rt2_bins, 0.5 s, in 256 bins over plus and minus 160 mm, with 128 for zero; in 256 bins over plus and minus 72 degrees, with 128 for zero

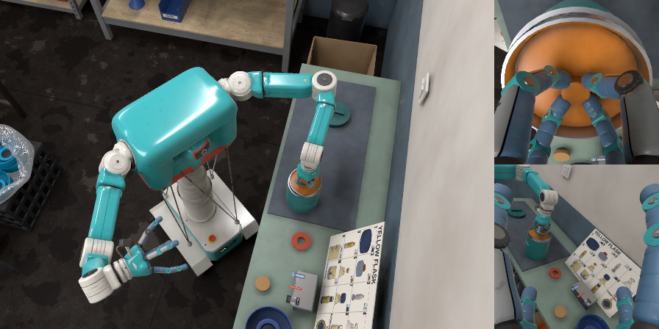R 484 -287 1337, 9 99 -10, 90 -12 -41, 126, tips 0 -73 123, 72 0 123, 0 72 123, -72 0 123. L 443 282 936, 0 -1 -100, 19 98 -1, 19, tips 0 15 122, 16 0 122, 0 -17 122, -16 0 122. Base. Camera 930 -341 2495, -39 28 -88, 62 79 -2

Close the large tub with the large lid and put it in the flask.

0 128 128 128 128 128 128 0 128 128 128 128 128 128 128 128 128 128 128 128 128 128 128 128 128 128 209 128 148 140 155 128 146 128 101 147 101 128 146 128 128 128
